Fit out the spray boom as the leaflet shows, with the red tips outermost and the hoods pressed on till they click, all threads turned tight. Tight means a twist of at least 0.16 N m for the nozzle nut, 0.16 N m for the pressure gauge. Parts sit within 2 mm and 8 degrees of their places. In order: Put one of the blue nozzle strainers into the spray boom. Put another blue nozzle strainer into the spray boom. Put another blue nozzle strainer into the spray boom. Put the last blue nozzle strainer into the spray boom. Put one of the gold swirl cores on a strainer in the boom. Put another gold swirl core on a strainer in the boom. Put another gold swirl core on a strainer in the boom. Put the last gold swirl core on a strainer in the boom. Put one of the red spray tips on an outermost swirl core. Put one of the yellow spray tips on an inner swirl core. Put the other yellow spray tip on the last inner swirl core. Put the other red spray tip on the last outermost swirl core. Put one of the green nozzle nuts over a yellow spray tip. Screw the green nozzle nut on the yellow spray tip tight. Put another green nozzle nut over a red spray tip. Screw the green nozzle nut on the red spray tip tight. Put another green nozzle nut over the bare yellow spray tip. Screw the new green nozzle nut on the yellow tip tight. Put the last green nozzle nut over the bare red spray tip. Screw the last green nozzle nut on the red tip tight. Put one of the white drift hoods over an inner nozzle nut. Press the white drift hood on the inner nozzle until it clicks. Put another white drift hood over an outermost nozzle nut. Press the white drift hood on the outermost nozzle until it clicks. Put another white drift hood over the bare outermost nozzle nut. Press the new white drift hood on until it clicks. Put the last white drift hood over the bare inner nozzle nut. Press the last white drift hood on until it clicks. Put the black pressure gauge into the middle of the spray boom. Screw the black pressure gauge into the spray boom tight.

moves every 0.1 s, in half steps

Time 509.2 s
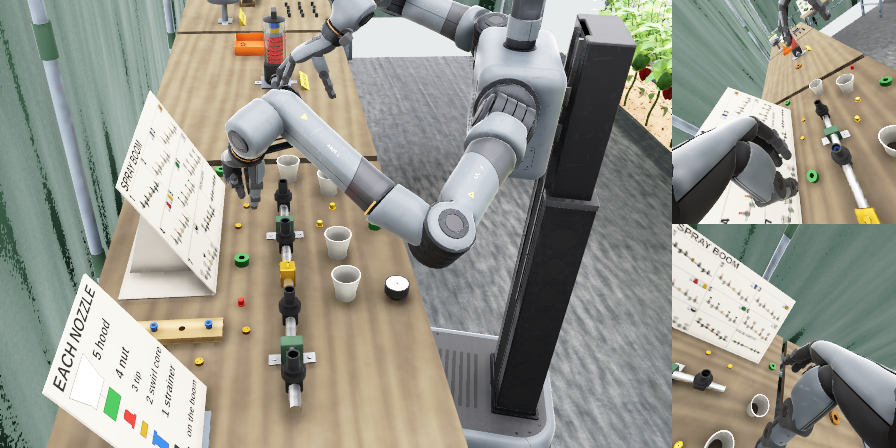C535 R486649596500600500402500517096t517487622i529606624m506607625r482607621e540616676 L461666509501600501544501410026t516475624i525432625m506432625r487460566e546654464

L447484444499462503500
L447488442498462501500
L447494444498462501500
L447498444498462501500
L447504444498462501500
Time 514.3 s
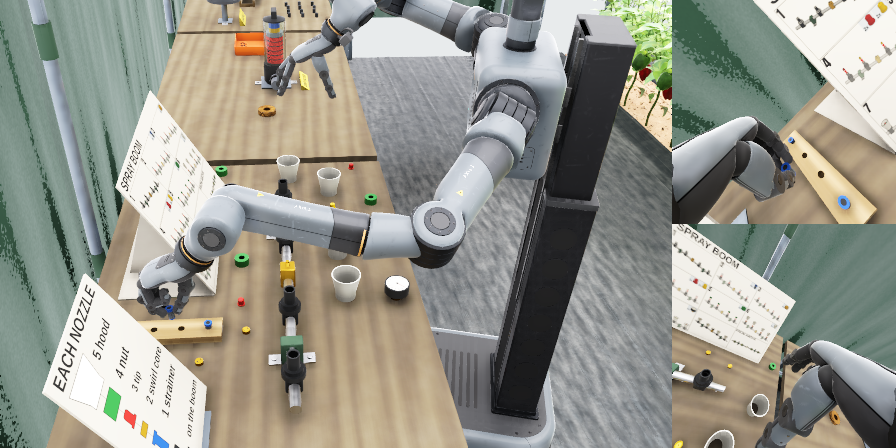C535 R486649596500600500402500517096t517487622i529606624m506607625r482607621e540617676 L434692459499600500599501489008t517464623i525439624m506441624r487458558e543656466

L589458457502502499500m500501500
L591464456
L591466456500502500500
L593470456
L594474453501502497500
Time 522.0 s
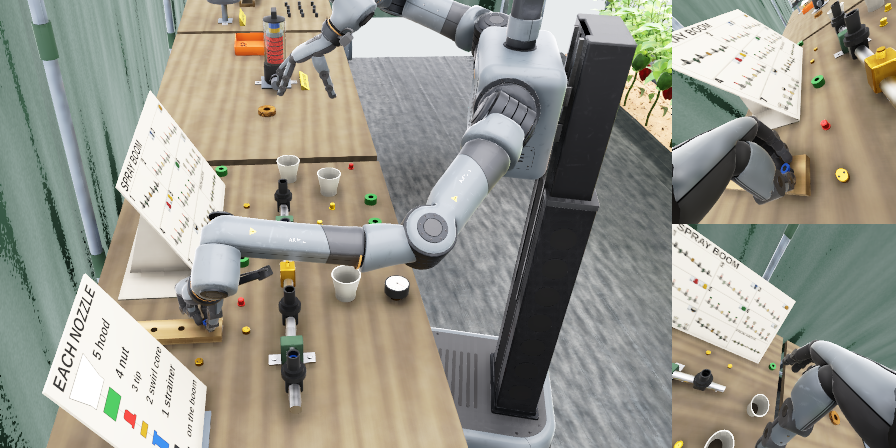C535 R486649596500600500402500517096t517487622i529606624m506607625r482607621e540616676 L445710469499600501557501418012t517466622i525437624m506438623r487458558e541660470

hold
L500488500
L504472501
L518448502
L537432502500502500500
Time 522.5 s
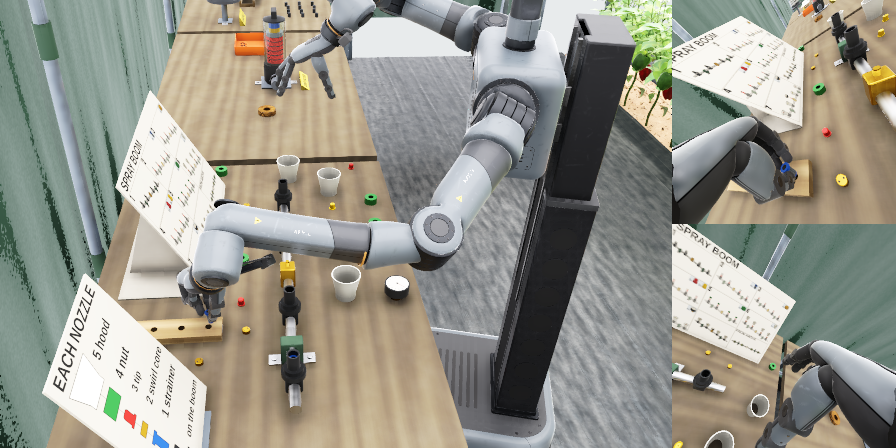C535 R486649596500600500402500517096t517487622i529606624m506607625r482607621e540616676 L447702469499600500557501418011t517465622i525438624m506438623r487458558e543659467

L559426505t500500501r500500501e563478455
L578432507502504499500e574474452
L587436508t501499500e583476457
L590440510501504497500t501497499i500502500m500501500e582484468
L592448511501504497500r500500499e581492477
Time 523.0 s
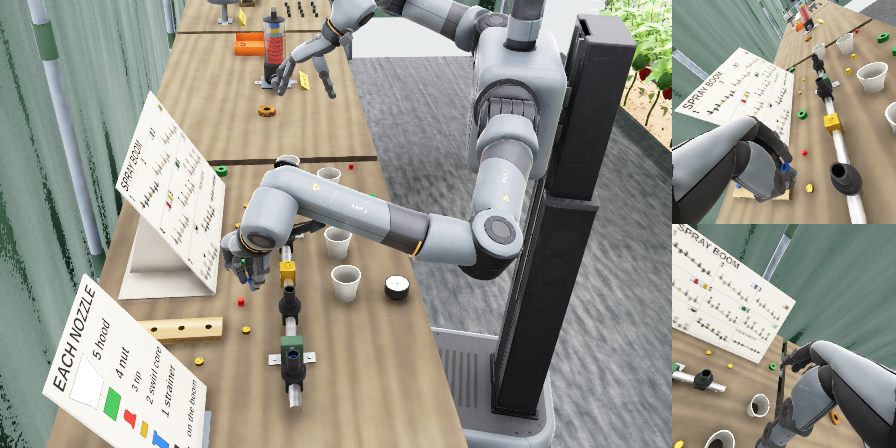C535 R486649596500600500401500517096t517487622i529606624m506607625r482607621e540616676 L469684471499600500555501416010t517465622i525438624m506439624r487458559e564653456

L592458509502504499500t500498500
L573478505502504499500m500501500
L549498502
L523508501i500502500m500502500
L506508500m500501500
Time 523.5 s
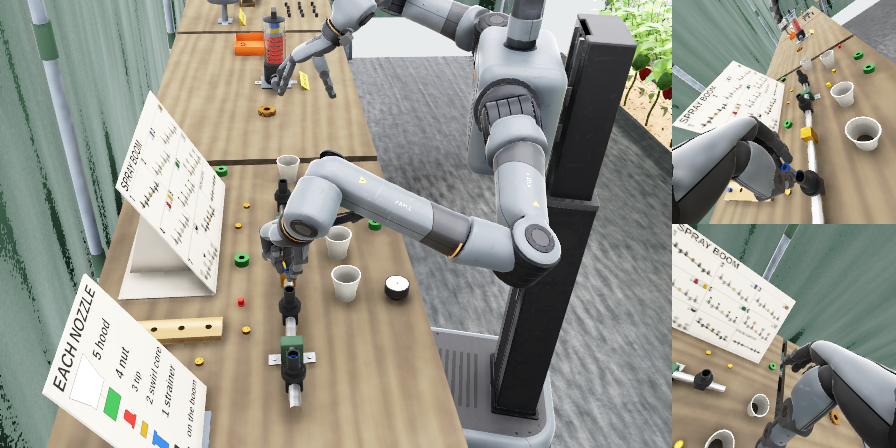C535 R486649596500600500402500517096t517487622i529606624m506607625r482607621e540616676 L483681472499600501553501415009t517465623i525439624m506440624r487458558e578656454

L500504500499502498500t500499500r500500501
Lt500498500
Lr500500502
Lm500501500
Lt500497499
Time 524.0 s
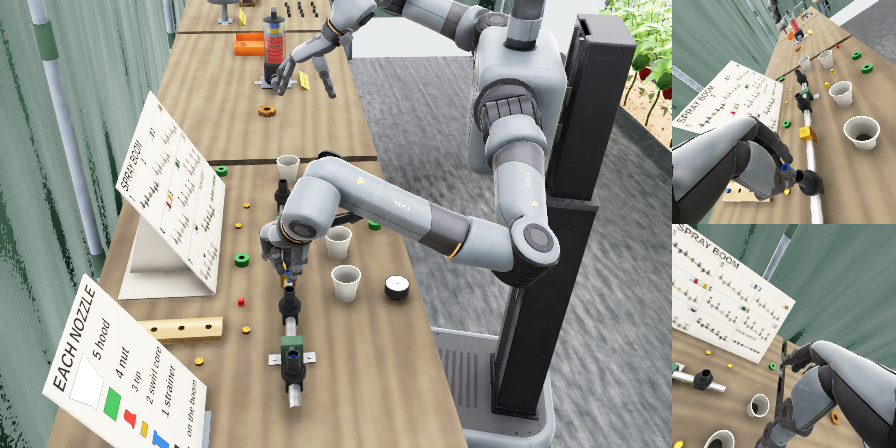C535 R486649596500600500402500517096t517487622i529606624m506607625r482607621e540616676 L483681472500600500552501415009t517465623i525439624m506440624r487458560e578656454

Li500502500
hold
hold
L501516502
L501534502
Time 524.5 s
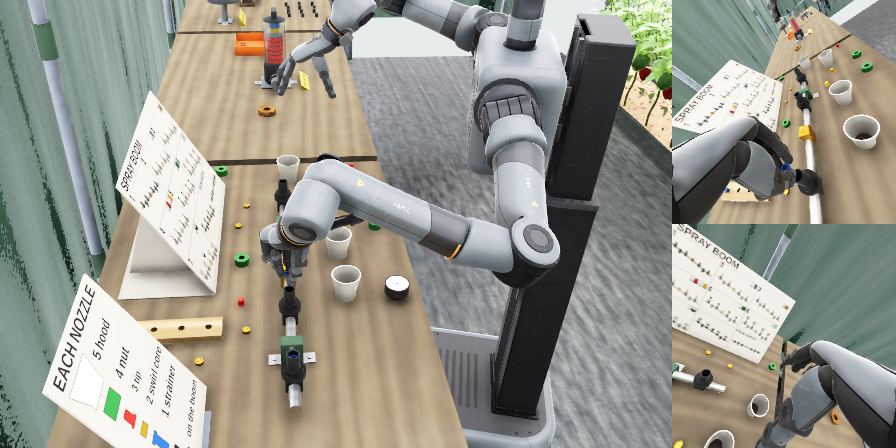C535 R486649596500600500402500517096t517487622i529606624m506607625r482607621e540616676 L483683472500600500552500415009t517465623i525439625m506440624r487458560e578656455

L502534499
L500524500
L500520500
L500518500
L500510500t500499500i500501500
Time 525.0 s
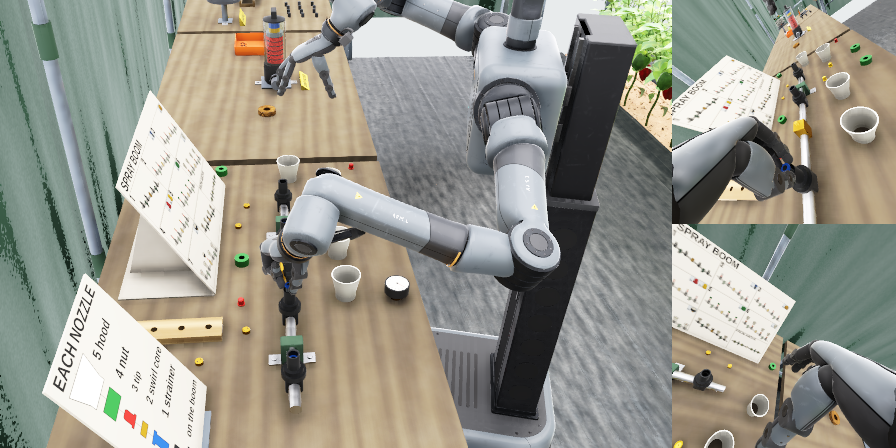C535 R486649596500600500402500517096t517487622i529606624m506607625r482607621e540616676 L483689472499600500552501415008t517465623i525439625m506441623r487458560e579659455

L502508499t500501500i500499500m500499501
Lt500501500i500498500m500497501
Lt500502500i500497500m500496501
Lt500502500i500497500m500495501
Lt500503500i500497500m500494502
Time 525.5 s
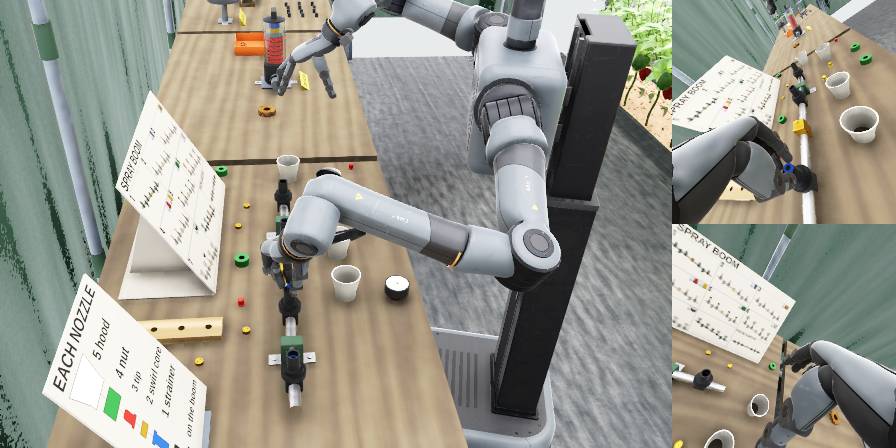C535 R486649596500600500402500517096t517487622i529606624m506607625r482607621e540616676 L483689472499600500552501415013t517468623i525436625m506440622r487458560e579659455

Lm500493502
Lm500493503
Lm500492503
Lm500492504
Lm500491504
Lm500490504
Lm500490504
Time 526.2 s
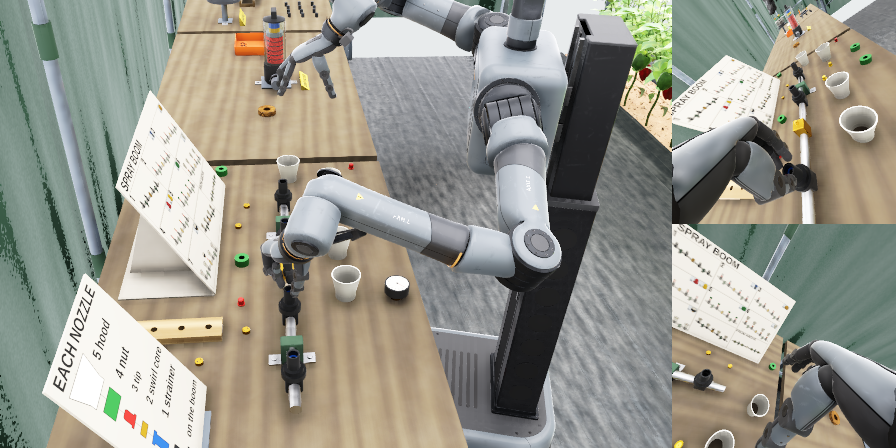C535 R486649596500600500401500517096t517487622i529606624m506607625r482607621e540616676 L484689472499600500552501415018t517469623i525435625m506435624r487458560e580659455

Lm500490505
Lt500501500m500501500r500501502
L500498500t500502500m500505498r500501504
L500496500m500506498r500501504
L500496500r500501503
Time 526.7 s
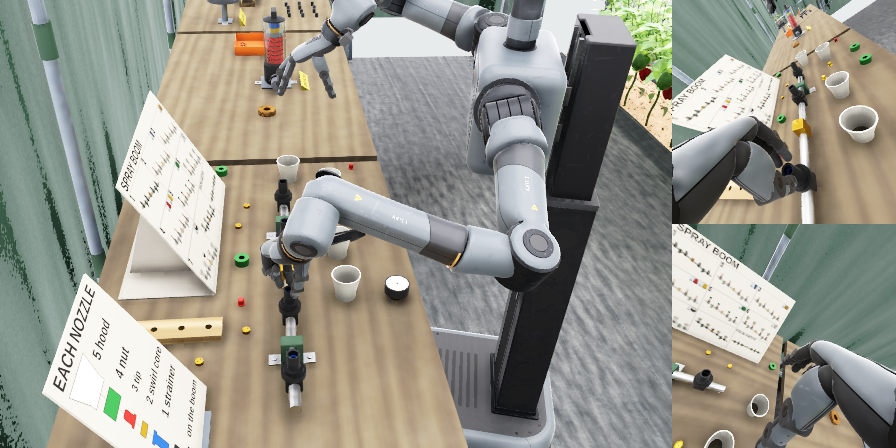C535 R486649596500600500402500517096t517487622i529606624m506607625r482607621e540616676 L484690472500600500552501415020t516471623i525435625m506434625r487459564e579659455

Lr500500502
Lr500500502
hold
hold
L501488502
L501472502
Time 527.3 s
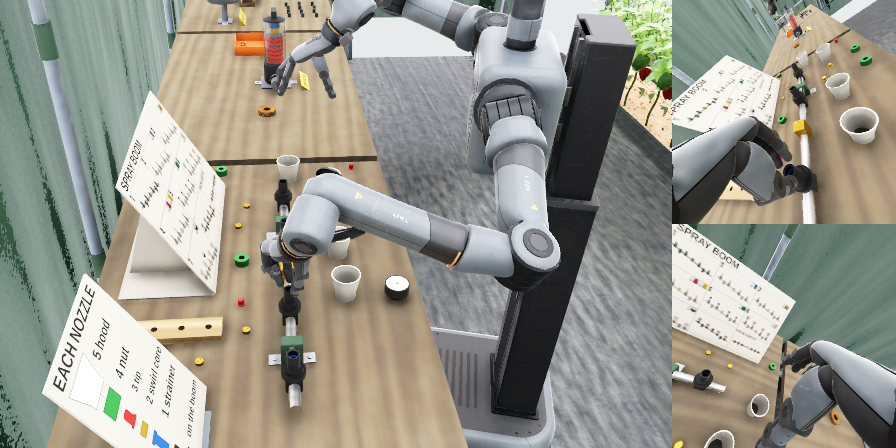C535 R486649596500600500402500517096t517487622i529606624m506607625r482607621e540616676 L484688472500600501552501415020t516471623i525435625m506435625r487460566e579658455

L503450501
L503436501
L503442501e493474492
L503458501
L503478501499498498500
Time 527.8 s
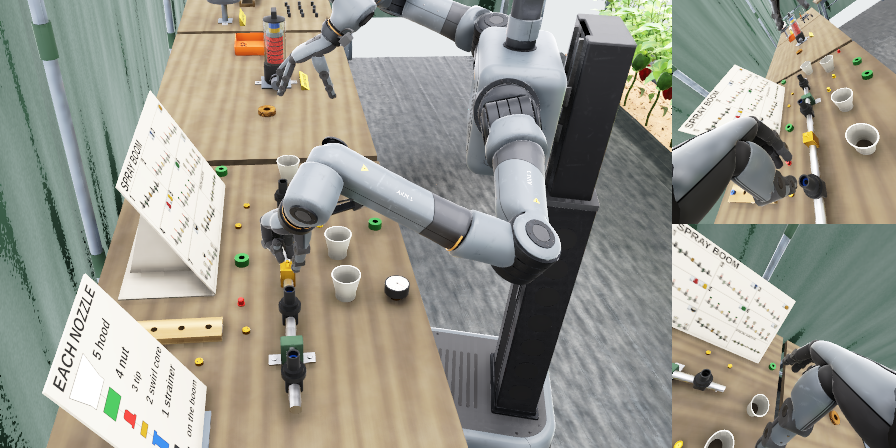C535 R486649596500600500402500517096t517487622i529606624m506607625r482607621e540616676 L484674472500600500552500415020t516471623i525435625m506435625r487460566e578653454

hold
L500500500500500500500
hold
B501500499
B510500495
B524500489
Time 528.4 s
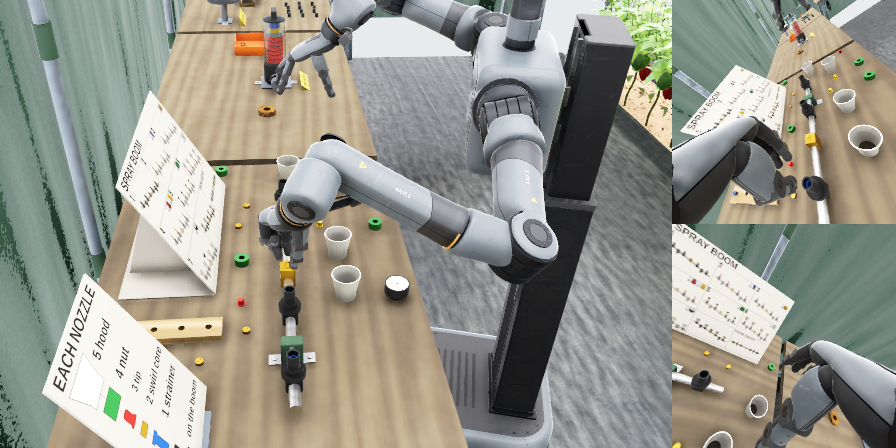C535 R485648597500600500402500518096t517487622i529606624m506607625r482607621e539616676 L482674473499600500552501415020t516471623i525435625m506435625r487460566e576653454

B534499483
B535499482
B525500488
B510500494
B500500485
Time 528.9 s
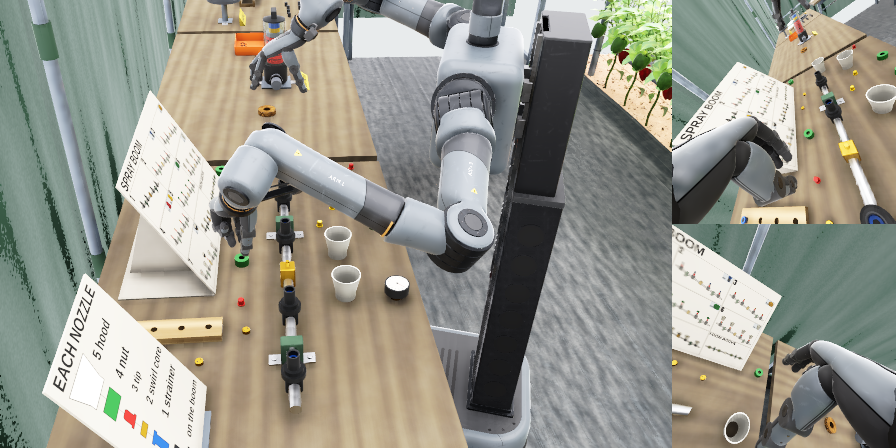C535 R469650607501600499403502523096t517487622i529606623m506607625r482607621e530616682 L461675483501600500548499412020t516471623i525435625m506435625r487460566e556653459

B498500469
R513494502 L511494501 B499500457
L491500510 B500500459
B500500474
hold
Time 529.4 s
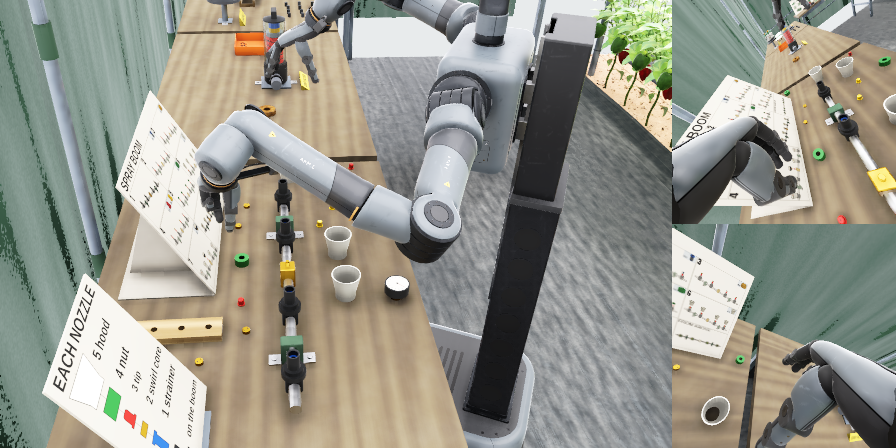C535 R476650623501600499406501535096t517487622i529606623m506607625r482607621e544616690 L452675501501600500536499407020t516471623i525435625m506435625r487460566e542653464

R509494489 L509498489
R511492488
R501498497 L502500499
hold
hold
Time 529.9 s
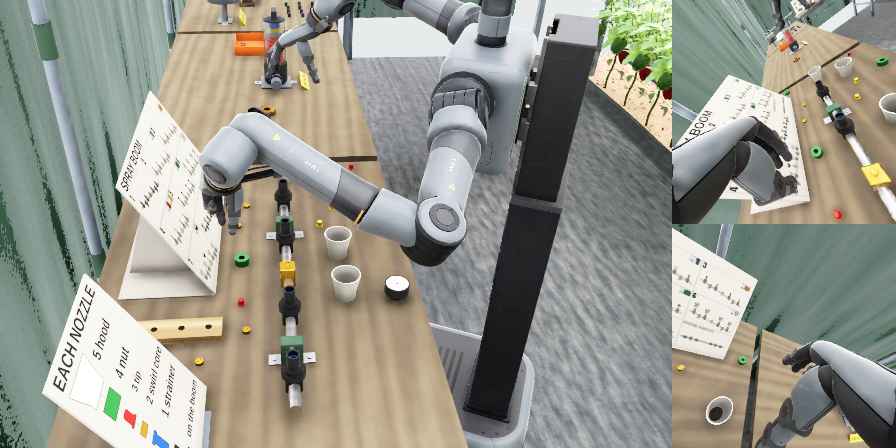C535 R476649620500600500406500534096t517487622i529606623m506607625r482607621e543616689 L453674498500600500537500407020t516471623i525435625m506435625r487460566e543653464

hold
hold
hold
hold
L494490489500490500500t500503501i500497500m500497500
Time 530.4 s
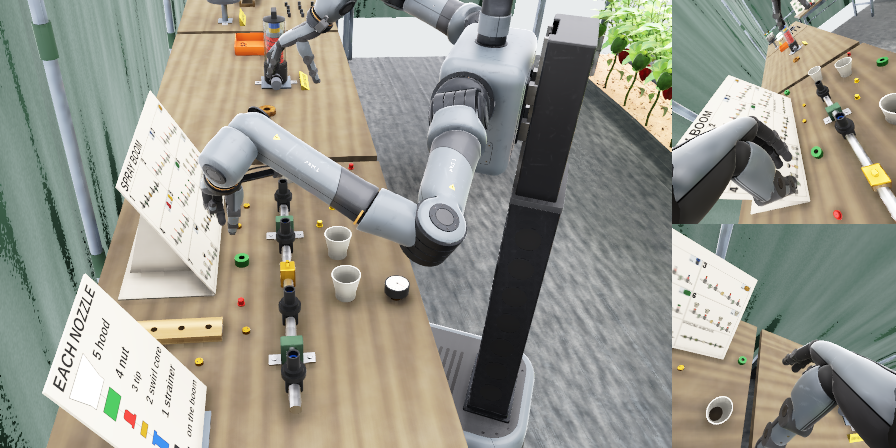C535 R477649620500600500406500534096t517487622i529606623m506607625r482607621e543616689 L453674498500600500538500408020t516471623i525435625m506435625r487460566e542653464

L490482476500480500500
L488488466500472500500
L486498458500468500500
L485506456500466500500
L483508457500464500500
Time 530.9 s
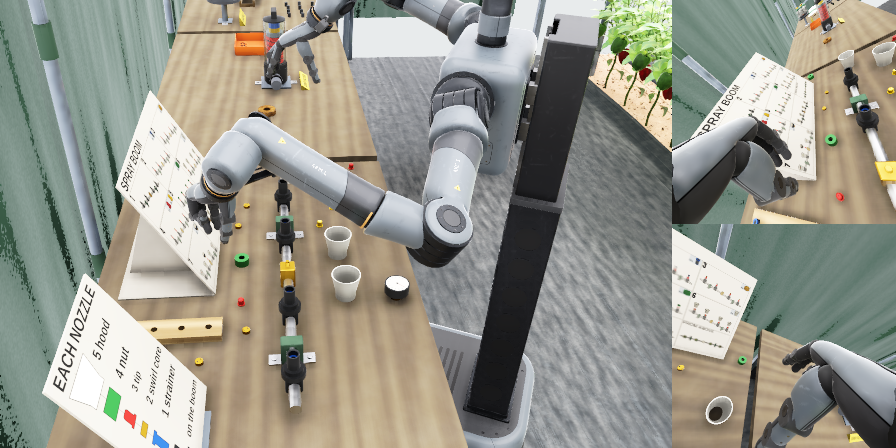C535 R477649620500600500406500534096t517487622i529606623m506607625r482607621e544616689 L450673488500600501563500422026t516474624i525432625m506432625r487460566e545653463

L482512460500464500500
L482514460498466501500
L479516456498466501500
L474520456500466500500
L464524457501466502500e496494499
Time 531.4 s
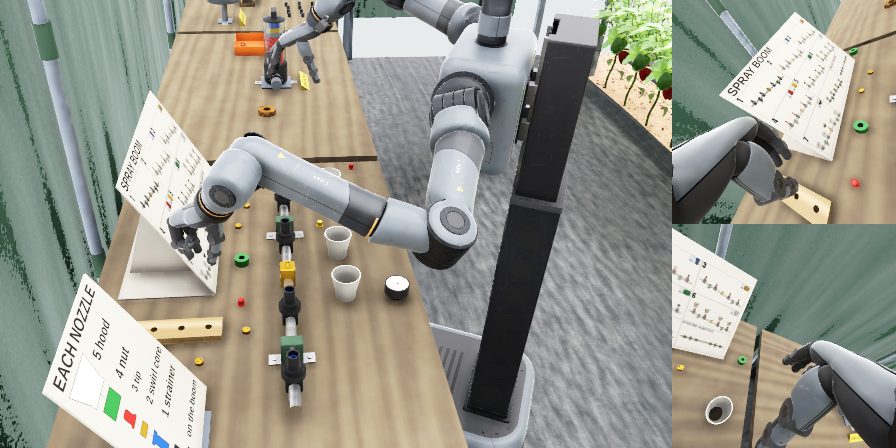C535 R477649620500600500406500534096t517487622i529606623m506607625r482607621e544616689 L443677476501600501585500447026t516474624i525432625m506432625r487460566e547654463

L452528457499468503500
L438538462498472501500
L427544466498476501500
L419546473498484501500
L415548480499492503500
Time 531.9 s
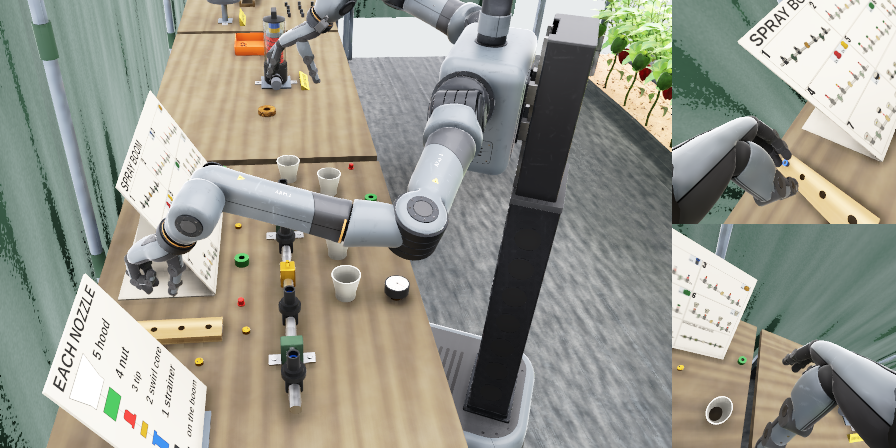C535 R477649620500600500406500534096t517487622i529606623m506607625r482607621e544616689 L424689467501600501594499467026t516474624i525432625m506432625r487460566e536651466

L415546487499496503500
L419544492
L435534495
L457524498
L479514501
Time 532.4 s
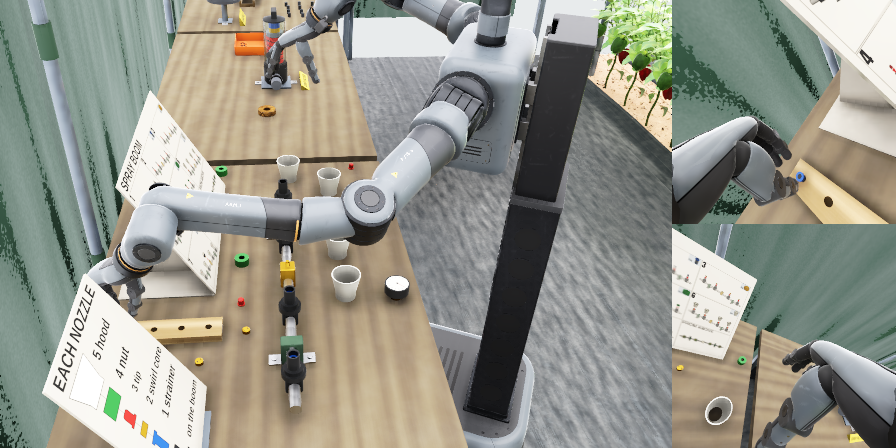C535 R476649620500600500406500534096t517487622i529606623m506607625r482607621e544616689 L408699465501600500595499467026t516474624i525432625m506432625r487460566e516653477

L494506500
L500502500
hold
hold
hold
hold
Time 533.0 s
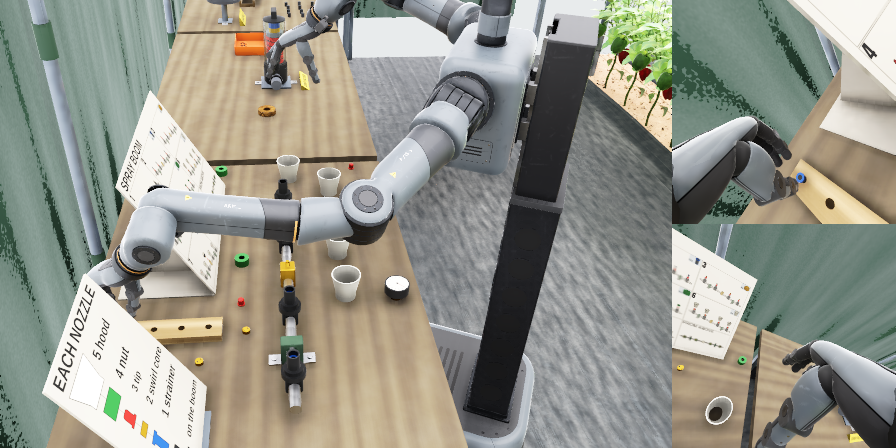C535 R477649620500600500406500534096t517487622i529606623m506607625r482607621e544616689 L407700465500600500595500467026t516474624i525432625m506432625r487460566e515654478

L501516502t500497500i500503500m500503500
L501534502t501495499i500502499m500502499
L501542502t501491498i500504499m500504499r500500498
L501540502t500499500i500502500m500502500r500500501
L500528500r500500501
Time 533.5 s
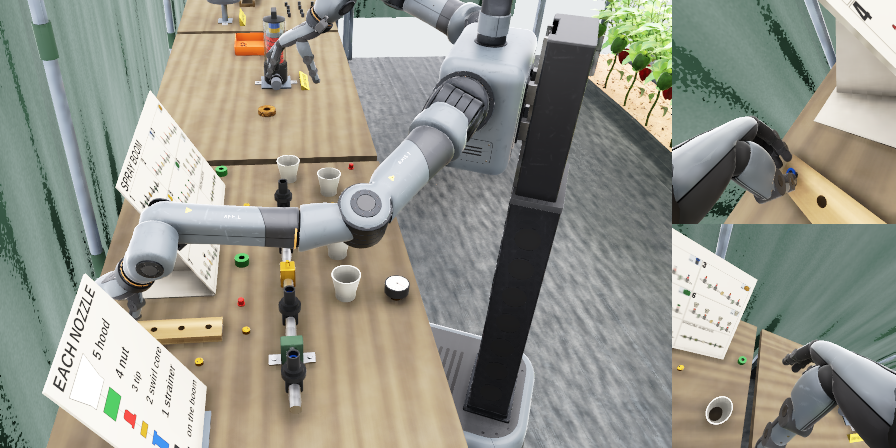C535 R476649620500600500406500534096t517487622i529606623m506607625r482607621e544616689 L407708465500600500595500467016t517468623i525435624m506435624r487460565e514657479

L502516499
hold
hold
hold
Lt500495500i500505500m500505500
hold
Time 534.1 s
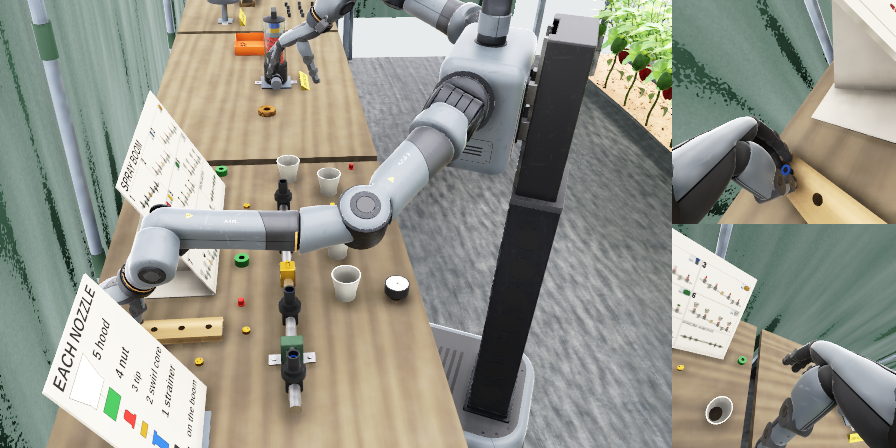C535 R477649620500600500406500534096t517487622i529606623m506607625r482607621e544616689 L407710465500600500595500467017t517470624i525437625m506437625r487460567e514657480

Lt500494500i500505500m500505500
Lt500494500i500505500m500505500
Lt500499500i500502500m500505500
Lt500497499m500501499
Lt501492497i500503498m500502498r500500499
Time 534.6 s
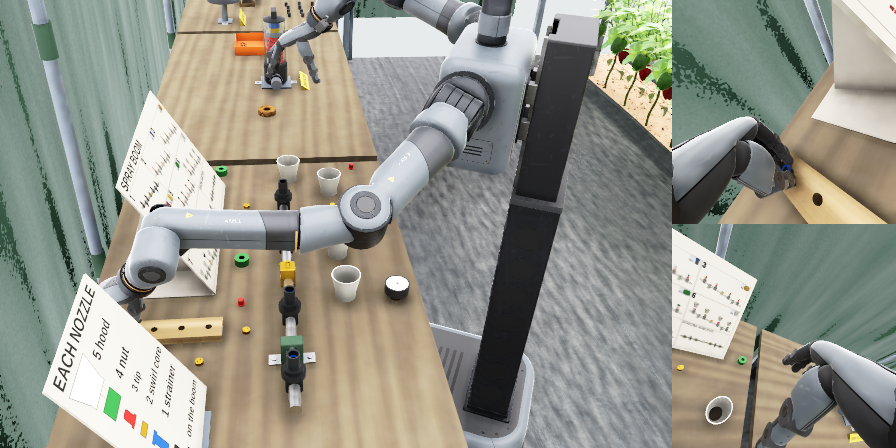C535 R477649620500600500406500534096t517487622i529606623m506607625r482607621e544616689 L407709465500600500595500467009t516467624i525441625m506443625r487460567e514657480

Lt501490497r500500497
Li500504499m500503499
Lr500500497
Lt501493498r500500497
Lr500500497
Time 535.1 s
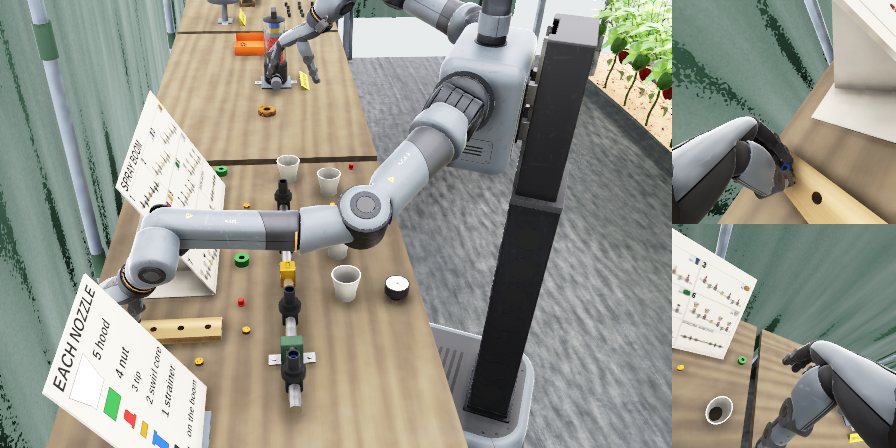C535 R477649620500600500406500534096t517487622i529606623m506607625r482607621e544616689 L407710465500600500595500467007t517465624i525441625m506442625r487459563e514657480

hold
Lr500500497
hold
L500502500
Lr500499499
hold
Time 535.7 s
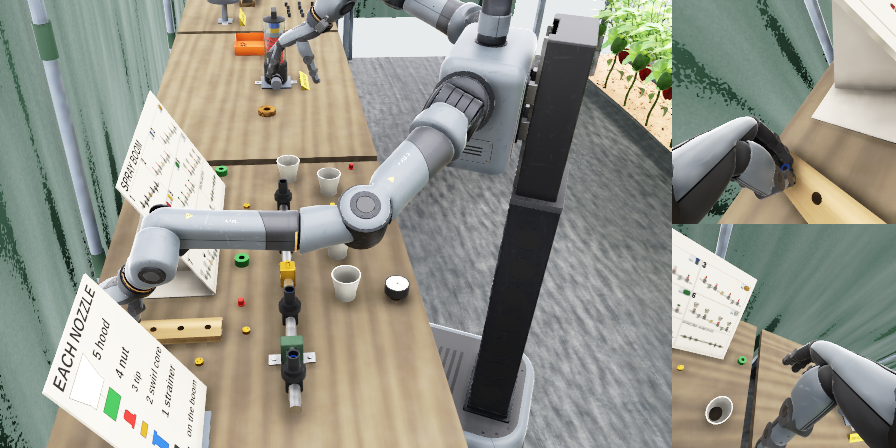C535 R477649620500600500406500534096t517487622i529606623m506607625r482607621e544616689 L407710465500600500595500467007t517465624i525441625m506442625r487459558e514657480

hold
L500490500
L504478501
L520464502
L542456505
L565452505
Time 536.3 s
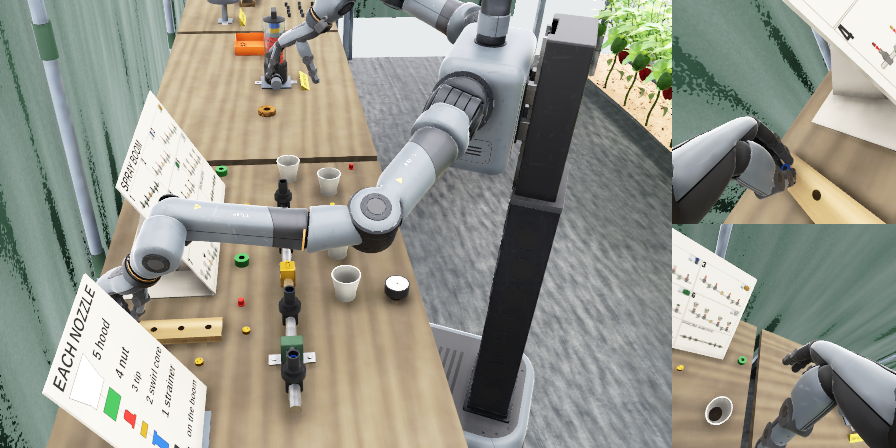C535 R476649620500600500406500534096t517487622i529606623m506607625r482607621e544616689 L412703466500600500595500468007t517465624i525441625m506442625r487458558e521656474

L580452511502502499500
L586450517502504499500
L586452524502506499500
L582456536502514499500
L578460550501522497500
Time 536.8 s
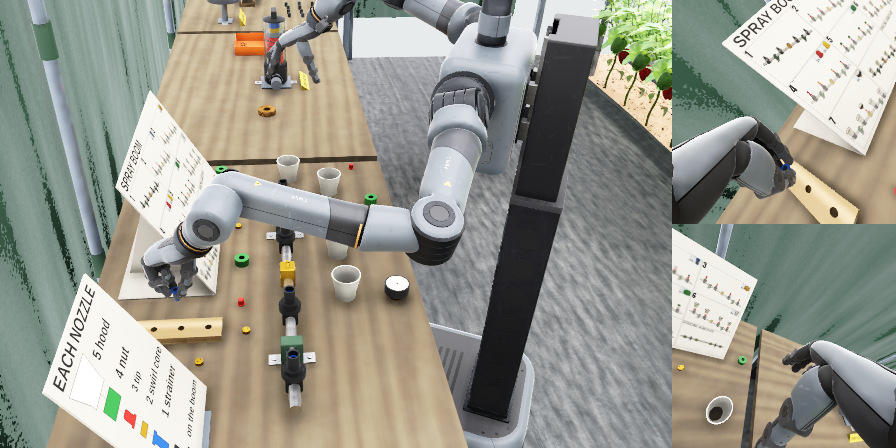C535 R477649620500600500406500534096t517487622i529606623m506607625r482607621e543616689 L434690471499600500593501462007t517465624i525441625m506442625r487458558e544653463

L567466562501528497500
L557472569501534497500
L544480574501536497500e516500497
L533488573502536499500e504498499
L527490573502536499500
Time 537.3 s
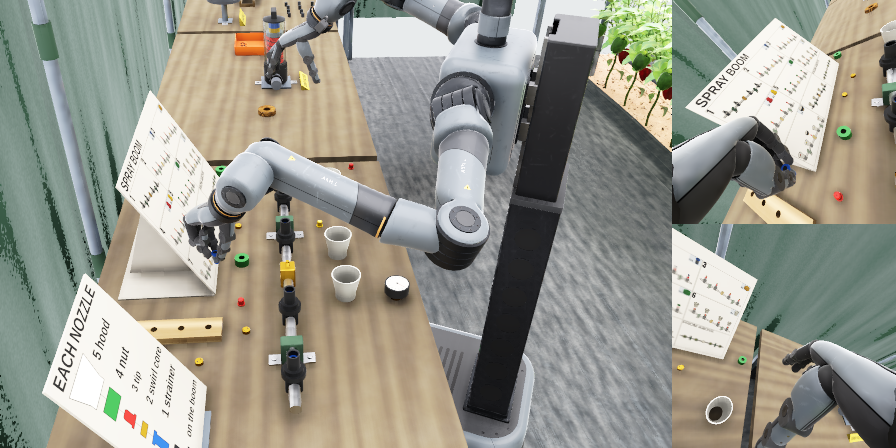C535 R477649620500600500406500534096t517487622i529606623m506607625r482607621e544616689 L449683490500600500577500436007t517465624i525441625m506442625r487458558e552654462

L524492572502536499500
L524492572502538499500t500493498m500504498r500499500
L524492572500538500500
L523492573500536500500
L524492572501534497500
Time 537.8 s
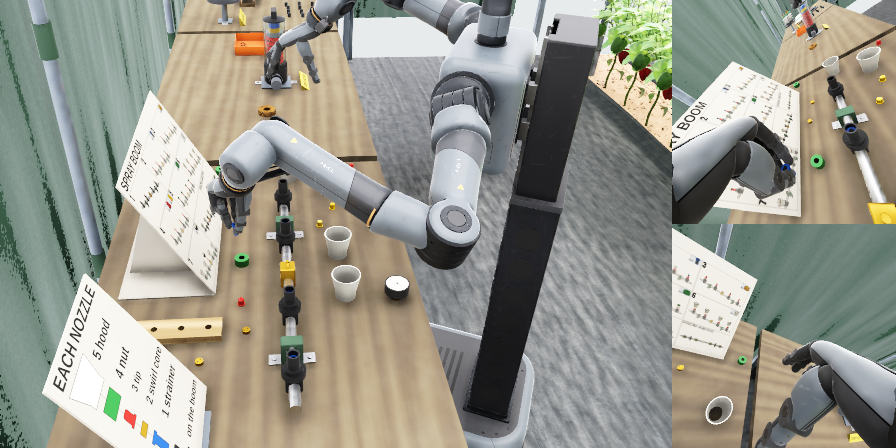C535 R477649620500600500406500534096t517487622i529606623m506607625r482607621e544616689 L456681509500600500551500414007t516465624i525441625m506442624r487458558e548654463

L524492572502536499500e475488502
L524492572500536500500
L524492572500536500500
L522492571502536499500
L522492571502534499500
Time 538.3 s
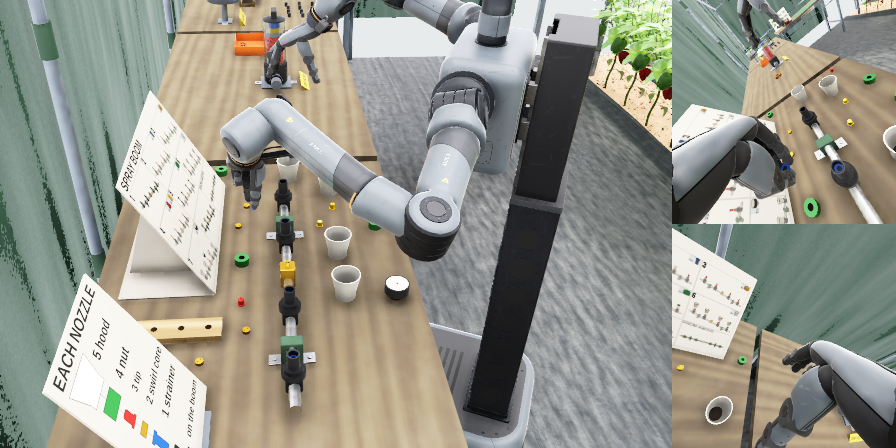C535 R477649620500600500406500534096t517487622i529606623m506607625r482607621e544616689 L462679529500600500518500402007t516465624i525441625m506442624r487458558e539650464

L524492570500534500500
L524492572500536500500e454482514
L524492572502536499500e451480517
L523494573502534499500
L522496571502534499500
